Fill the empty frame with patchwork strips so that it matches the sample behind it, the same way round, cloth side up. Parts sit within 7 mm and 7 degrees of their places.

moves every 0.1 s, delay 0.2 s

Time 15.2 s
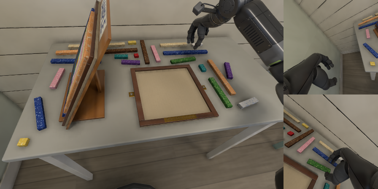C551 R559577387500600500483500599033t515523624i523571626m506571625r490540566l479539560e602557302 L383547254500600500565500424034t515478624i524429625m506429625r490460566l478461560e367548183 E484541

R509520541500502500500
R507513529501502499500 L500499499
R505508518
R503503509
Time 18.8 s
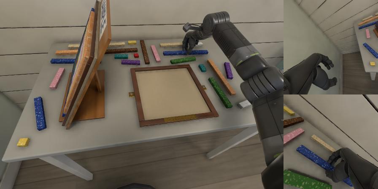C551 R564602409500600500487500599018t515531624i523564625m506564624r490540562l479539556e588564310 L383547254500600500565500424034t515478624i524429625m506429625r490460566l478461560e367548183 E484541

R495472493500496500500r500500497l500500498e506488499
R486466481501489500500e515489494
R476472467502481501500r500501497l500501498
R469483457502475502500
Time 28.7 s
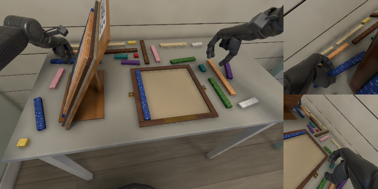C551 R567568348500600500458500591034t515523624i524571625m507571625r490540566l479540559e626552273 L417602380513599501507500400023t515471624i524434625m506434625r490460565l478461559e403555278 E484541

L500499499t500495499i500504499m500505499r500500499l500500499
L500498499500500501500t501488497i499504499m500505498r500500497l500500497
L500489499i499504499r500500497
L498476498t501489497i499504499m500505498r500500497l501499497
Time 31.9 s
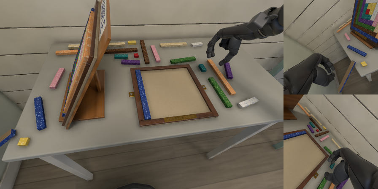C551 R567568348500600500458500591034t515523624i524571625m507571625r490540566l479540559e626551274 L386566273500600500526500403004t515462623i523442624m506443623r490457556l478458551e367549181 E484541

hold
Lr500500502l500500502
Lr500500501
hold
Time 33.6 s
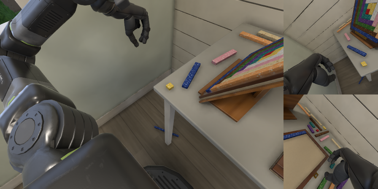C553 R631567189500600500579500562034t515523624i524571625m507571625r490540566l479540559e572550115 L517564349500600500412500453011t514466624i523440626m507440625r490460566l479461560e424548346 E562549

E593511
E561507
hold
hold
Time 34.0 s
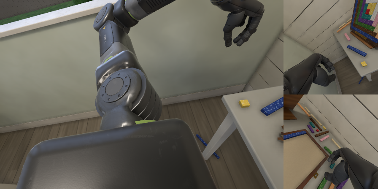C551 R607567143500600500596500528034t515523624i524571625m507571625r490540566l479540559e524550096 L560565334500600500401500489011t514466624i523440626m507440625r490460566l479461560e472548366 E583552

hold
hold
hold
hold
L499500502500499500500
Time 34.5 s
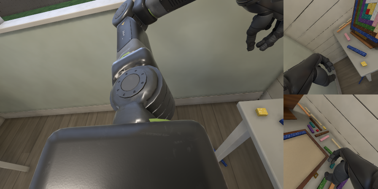C551 R602567138500600500597500524034t515523624i524571625m507571625r490540566l479540559e518550095 L565565331500600500400500494011t514466624i523440626m507440625r490460566l479461560e479548367 E586552

L496505509500495500500t501506500i500494500m500494500
L492512519500490500500t501512500i500489500m500488500
L486522533500483500500t500513500i500488500m500488500
L482530544500477500500
L479537546500475500500t500504500
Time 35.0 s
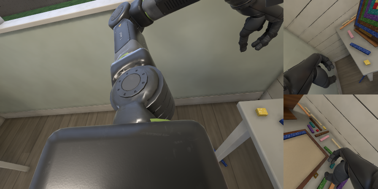C551 R602567138500600500597500524034t515523624i524571625m507571625r490540566l479540559e518550095 L562570339500600500402500480030t515476624i523431626m507430625r490460566l479461560e471550366 E586552

L479542542500475500500e465504487
L480547535501477500500e471503488
L481553528501478500500e477503490
L482556520501481499500e482499492
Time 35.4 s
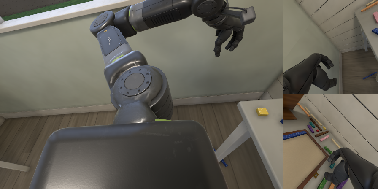C551 R602567138500600500597500524034t515523624i524571625m507571625r490540566l479540559e518550095 L553587356500600499415499448038t515480624i523427626m507427625r490460566l479461560e456551361 E586552

L482560512500484500500e489498495
L484562504500487500500e497500498
L486563498500489500500e505501502
L488562494500491500500e511502506
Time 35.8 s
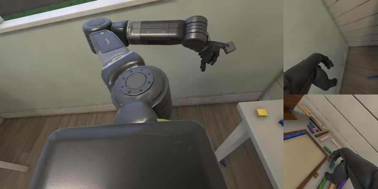C551 R602567138500600500597500524034t515523624i524571625m507571625r490540566l479540559e518551095 L546612362500600500430500429038t515480624i523427626m507427625r490460566l479461560e452551358 E586552

L487562492500492500500
L488563492501492500500e536497515
L489562491501492500500e551492519
L490561489500493500500e565496517
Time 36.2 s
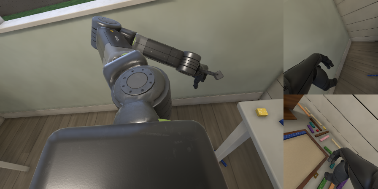C551 R602567138500600500597500524034t515523624i524571625m507571625r490540566l479540559e518551095 L541638359500600500439500421038t515480624i523427626m507427625r490460566l479461560e460551362 E586552

L491561487500494500500
L492561485500494500500e572523504
L494561484500495499500e562538497
L493562480499495500500e546549490
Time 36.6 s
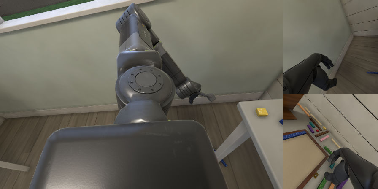C551 R602567138500600500597500524034t515523624i524571625m507571625r490540566l479540559e518550095 L537663354500600501445500416038t515480624i523427626m507427625r490460566l479461560e488554367 E586552

L494560479500496500500e535553485
L495560478500497500500
L497559477500498500500e522555476
L498559476e517555471
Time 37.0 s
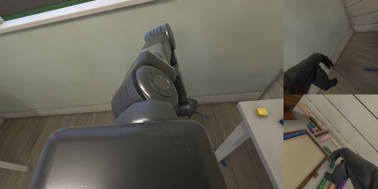C551 R602567138500600500597500524034t515523624i524571625m507571625r490540566l479540559e518550095 L535688346500600500450500413038t515480624i523427626m507427625r490460566l479461560e504575362 E586552

L497558477500498500500e509553468
L498553479e502549467
L498546482e494542469
L499533487501499500500e494530476
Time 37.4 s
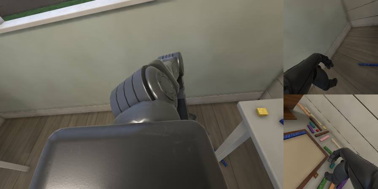C551 R602567138500600500597500524034t515523624i524571625m507571625r490540566l479540559e518550095 L534713337500600499452500412038t515480624i523427626m507427625r490460566l479461560e508596349 E586552

L498522491
L499510496
hold
L500499500
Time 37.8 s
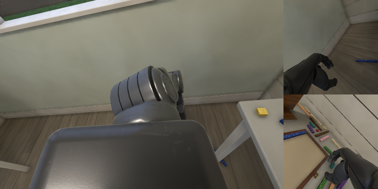C551 R602567138500600500597500524034t515523624i524571625m507571625r490540566l479540559e518550095 L533723332500600500453500412038t515480624i523427626m507427625r490460566l479461560e507606342 E586552

hold
E498500
E482500
E454500
E418500
E387500
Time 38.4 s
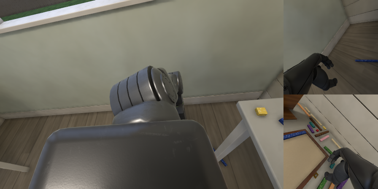C551 R605567142500600500596500527034t515523624i524571625m507571625r490540566l479540559e522550096 L530723333500600500456501410038t515480624i523427626m507427625r490460566l479461560e503606342 E584552

E368500
E364500
E378500
E405500
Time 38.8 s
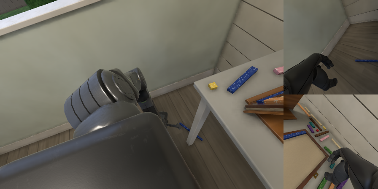C557 R634565198500600500575500567034t515523624i524571625m507571625r490540566l479540559e579549121 L481721337500600501500501400038t515480624i523427626m507427625r490460566l479461560e454604333 E558552

E442500
hold
hold
hold
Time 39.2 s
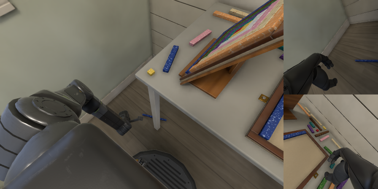C560 R636565252500600500544500590034t515523624i524571625m507571625r490540566l479540559e615548160 L442720323500600501538501407038t515480624i523427626m507427625r490460566l479461560e418603309 E536552

hold
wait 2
B500501499
B498506494
B494514486
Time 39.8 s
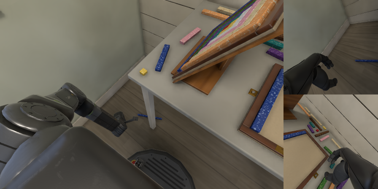C560 R635564255500600500542500591034t515523624i524571625m507571625r490540566l479540559e616548162 L440720322500600501540501408038t515480624i523427626m507427625r490460566l479461560e417603307 E535552

B490525475
B487534465
B484544456
B481551449
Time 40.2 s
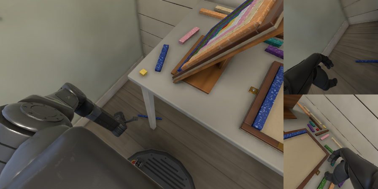C560 R635565255500600500542500591034t515523624i524571625m507571625r490540566l479540559e612548161 L439720322500600501540501408038t515480624i523427626m507427625r490460566l479461560e415603309 E535552

B479558442
B478562438
B477566434
B477568432
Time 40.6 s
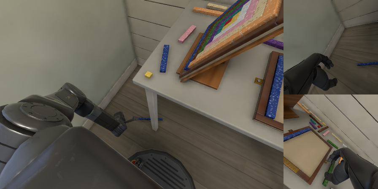C560 R635564255500600500542500591034t515523624i524571625m507571625r490540566l479540559e611548160 L440720322500600501540501408038t515480624i523427626m507427625r490460566l479461560e415603310 E535552

B477567432
L500500500499500500500 B478565435
B478562437
L500500501 B480557443
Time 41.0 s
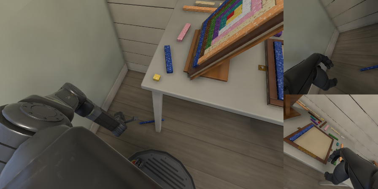C560 R635564255500600500542500591034t515523624i524571625m507571625r490540566l479540559e612548160 L441720322500600501540500408038t515480624i523427626m507427625r490460566l479461560e416603310 E535552

B481551448
B484543457
B487534466
B491524476
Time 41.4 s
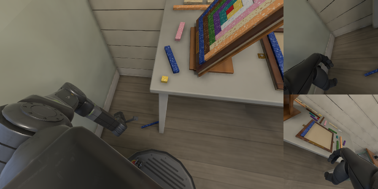C561 R635564255500600500542500591034t515523624i524571625m507571625r490540566l479540559e614548160 L441721322500600500540500408038t515480624i523427626m507427625r490460566l479461560e417603309 E535552

B495513486
hold
hold
hold
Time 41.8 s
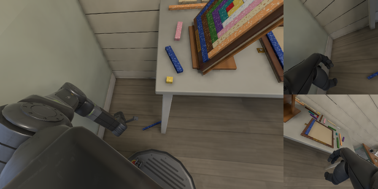C561 R636564255500600500542500591034t515523624i524571625m507571625r490540566l479540559e617548162 L441721322500600500540500408038t515480624i523427626m507427625r490460566l479461560e418603307 E535552

hold
hold
hold
hold
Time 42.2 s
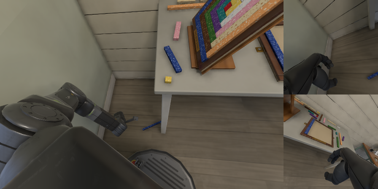C560 R635565255500600500542500591034t515523624i524571625m507571625r490540566l479540559e616548162 L440720322500600500540500408038t515480624i523427626m507427625r490460566l479461560e417603307 E535552

hold
R500501500 L500501500
R500506501e501508502 L499505499e491509491
R500513501e502517503 L499512498499500500500e483518484
R500521501499500501500e503524504 L497520497e481526482
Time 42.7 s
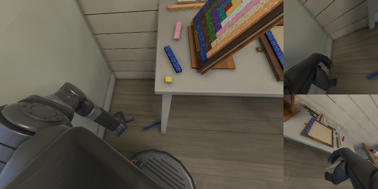C560 R635565255500600500542500591034t515523624i524571625m507571625r490540566l479540559e616549162 L440721322500600500540500408038t515480624i523427626m507427625r490460566l479461560e416604306 E535552

R500525501e503526502 L499525499500500500500e486530483
R500529501e502526500 L498528499e490532484
R500527500e502524499 L499526499500500500500e492531486
R500524500499500500500e502522500 L499524499e492528490
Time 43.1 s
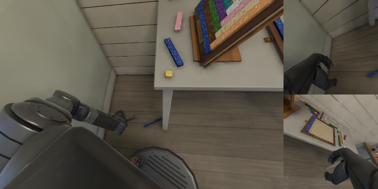C563 R632565251499600499542501591034t515523624i524571625m507571625r490540566l479540559e614549158 L436720316499600498540499408038t515480624i523427626m507427625r490460566l479461560e406606293 E535552

R499521500e502521501 L500521499e493526493
R499521500e501520500 L499522499e494526493
R500520500e501519499 L499520500e494525494
R500519500e500518499 L500520500500500500500e494525494
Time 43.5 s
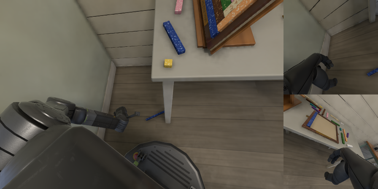C565 R628562246499600498541502591034t515523624i524571625m507571625r490540566l479540559e611544153 L431717308499600498541499409038t515480624i523427626m507427625r490460566l479461560e399604282 E535552

R499519500e499517498 L500520500e494525494
R499520499e498514497 L500521500e494526492
R499520499e497513497 L500520500e494526491
R499519499e494510495 L501521501e495527488
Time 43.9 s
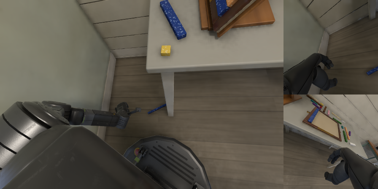C567 R623557241499600498539502592034t515523624i524571625m507571625r490540566l479540559e608537147 L425712300499600498542498409038t515480624i523427626m507427625r490460566l479461560e391601271 E535552

R498517498501500500500e492507494 L501519502501500499500e495526486
R498513498e492509496 L502516503502500499500e494525484
R498506498501500499500e493510498 L502509503e494520482
R498499498501500499500e495504498 L502502503e498511480
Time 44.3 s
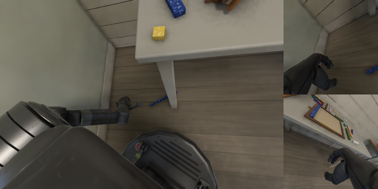C569 R619549235499600499538502593034t515523624i524571625m507571625r490540566l479540559e602525139 L420704291499600498544499410038t515480624i523427626m507427625r490460566l479461560e384596256 E535552

L501498503501500499500e501503486
L500499501
hold
hold
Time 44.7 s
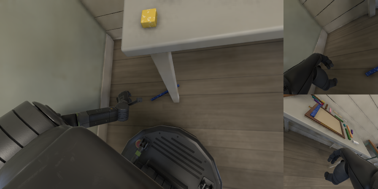C569 R617543233501600500537500593034t515523624i524571625m507571625r490540566l479540559e600519136 L419699289500600500545500411038t515480624i523427626m507427625r490460566l479461560e381592247 E535552

L506504500
L513509502
L523516504501500499500
L531521506501501498500
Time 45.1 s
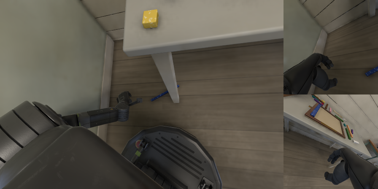C569 R617543233500600500537500593034t515523624i524571625m507571625r490540566l479540559e600520136 L420700289500600500545500411038t515480624i523427626m507427625r490460566l479461560e384594246 E535552

L536524506501501498500
L537525507501500498500
L536525507
L534526507501500499500e538522506
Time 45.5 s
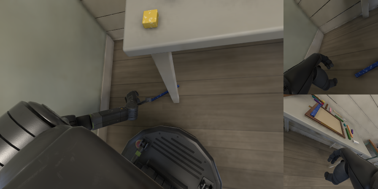C569 R617543233500600500537500593034t515523624i524571625m507571625r490540566l479540559e600520136 L433709292502600501544500410038t515480624i523427626m507427625r490460566l479461560e396605245 E535552

L527526505501501499500e536519507
L520526503e534515506
R499498499 L511521502e526510505
L505514501
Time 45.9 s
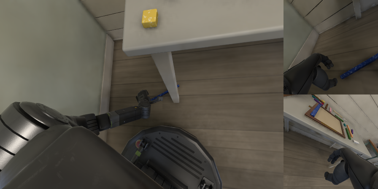C569 R616543233500600500537500593034t515523624i524571625m507571625r490540566l479540559e600519136 L445720294504600502544500410038t515480624i523427626m507427625r490460566l479461560e411612247 E535552

L501507500
hold
hold
hold
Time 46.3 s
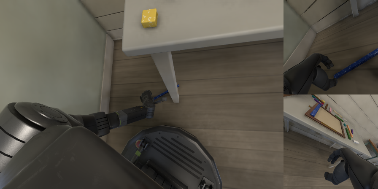C569 R616543232500600500537500593034t515523624i524571625m507571625r490540566l479540559e600519136 L447725294504600502544500410038t515480624i523427626m507427625r490460566l479461560e416614248 E535552

L499504500
L499510500
L499517500500500499500
L499521500
L499521500
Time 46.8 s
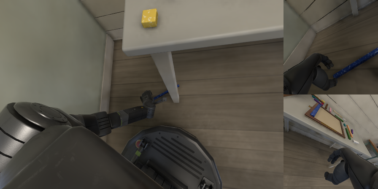C569 R616543232500600500537500593034t515523624i524571625m507571625r490540566l479540559e600519136 L447728294504600502544500410038t515480624i523427626m507427625r490460566l479461560e420615249 E535552

L499518500
L499513500
L500507500
L500503500
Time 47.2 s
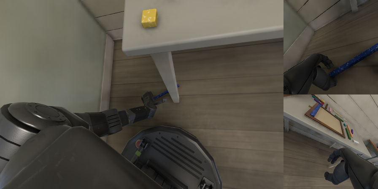C569 R616543233500600500537500593034t515523624i524571625m507571625r490540566l479540559e600519136 L447736294505600502544500410038t515480624i523427626m507427625r490460566l479461560e432617252 E535552

hold
hold
hold
Lt500496500i500504500m500503500
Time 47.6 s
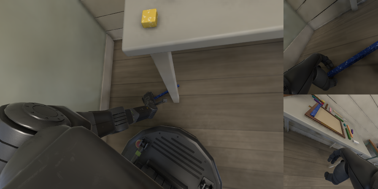C569 R616543232500600500537500593034t515523624i524571625m507571625r490540566l479540559e600519136 L447738294505600502544500410038t515480624i523427626m507427625r490460566l479461560e434617253 E535552

Lt500494500i500506500m500505500
Lt500494500i500506500
Lt500495500i500506500m500505500
Lt500496500i500506500m500505500
Lt500496500i500506500m500505500
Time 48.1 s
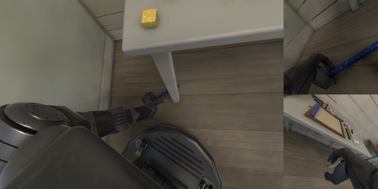C569 R616543232500600500537500593034t515523624i524571625m507571625r490540566l479540559e600519136 L447738294505600502544500410027t515474624i523433626m507432625r490460566l479461560e434617253 E535552

Lt500496500i500506500m500505500
Lt500496500i500506500m500505500
Lt500495500m500505500
Lt500495500m500505500
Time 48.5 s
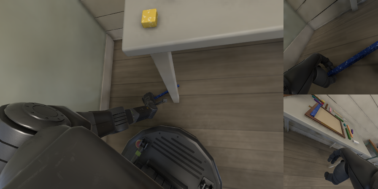C569 R616543232500600500537500593034t515523624i524571625m507571625r490540566l479540559e600519136 L447738294505600502544500410016t515470625i523440626m507438625r490460566l479461560e434617253 E535552

Lt500497499i500503499m500501499
Lt500494498i499505498m499502499r500499498l500500499
Lt501489496i499507497m499503497r500500497l501500497
Lm499504498
Lt501488496i499508497m500505498r500500497
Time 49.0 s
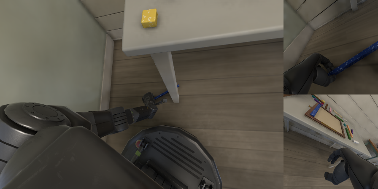C569 R616543232500600500537500593034t515523624i524571625m507571625r490540566l479540559e600519136 L447738294505600502544500410011t515468625i524442626m506441625r490460565l479461559e434617253 E535552

Lt501489497i499508498r500500497l501500497
hold
Lr500500497
Lr500500497l500500498
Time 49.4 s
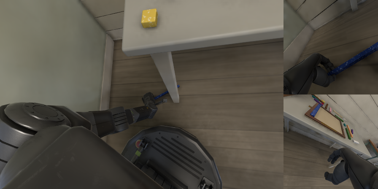C569 R616543232500600500537500593034t515523624i524571625m507571625r490540566l479540559e600519136 L447738294505600502544500410010t515467624i524443626m506442625r490460561l480461555e434617253 E535552

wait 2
Lt501488496r500499498l500499499
L499499499
L496499497
L491499494m500504499r499499499l500499499
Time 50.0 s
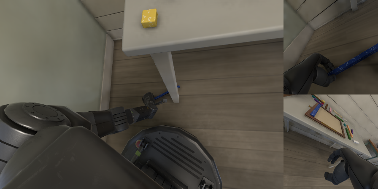C569 R616543232500600500537500593034t515523624i524571625m507571625r490540566l479540559e600519136 L447738294505600502544500410010t515467624i524443626m506442625r491460558l479460553e434617253 E535552

L485499490
L480500486
L476500483t502488497r500498499l500499499
L474499482
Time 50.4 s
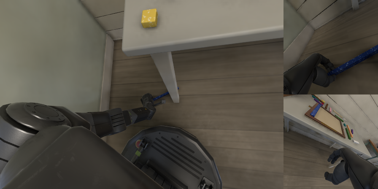C569 R616543232500600500537500593034t515523624i524571625m507571625r490540566l479540559e600519136 L442738291505600502544500410010t515467624i524443626m507442625r490459557l478459552e429617251 E535552

L474499482
L474499482
L477499483
L478499485
